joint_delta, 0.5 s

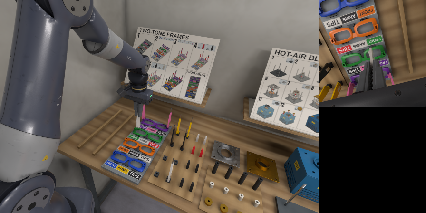R joints 35 35 86 0 59 -1, 435 -267 136, 0 -1 -100, 56 83 -1, 4. Torso joints 494. Camera -154 -221 568, 81 -19 -55, -18 -98 8

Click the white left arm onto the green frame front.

R464558450503490534496
